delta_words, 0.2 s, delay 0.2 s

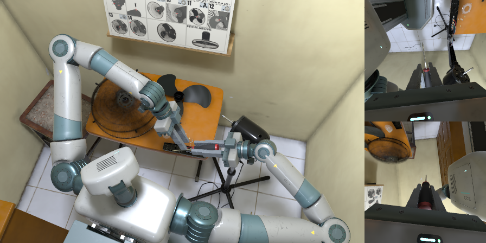R 19 1184 463, -93 32 18, -26 -25 -93, 29. L -27 1175 476, 40 85 -34, 26 25 93, 24. Base. Camera 2259, -3 90 44, 100 3 0

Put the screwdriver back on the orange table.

R away 1 close 29 L right 5 down 12 near 4 tipaway 0 B500500500
